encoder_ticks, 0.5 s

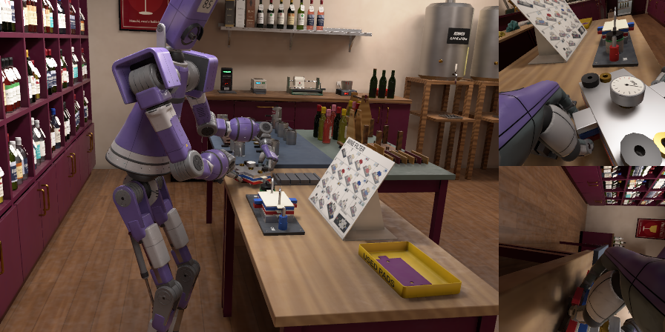R joints 37 -5 -85 81 47 -28 -97, 196 328 32, 48 66 -58, -81 58 0, 12, tips 16 28 124, 15 66 125, 7 45 63, -11 42 56. L joints 5 40 29 73 81 -91 -63, 279 446 33, -22 -30 -93, -81 58 0, 12, tips 15 -29 124, 16 -66 125, 7 -45 63, -10 -42 56. Torso joints 508. Base. Camera 772 -1634 618, -25 94 -25, 96 27 4
2465,1995,1086,2967,2587,1725,949,12,16,28,124,15,66,125,7,45,63,-11,42,56,2103,2503,2384,2880,2973,1013,1336,12,15,-29,124,16,-66,125,7,-45,63,-10,-42,56,508,0,0,2048

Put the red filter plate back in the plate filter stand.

2480,2003,1081,3017,2541,1697,1017,0,16,44,119,17,50,120,7,45,63,-11,42,56,2088,2512,2404,2921,2986,995,1369,0,16,-44,119,17,-51,120,7,-44,63,-10,-41,57,508,0,0,2048
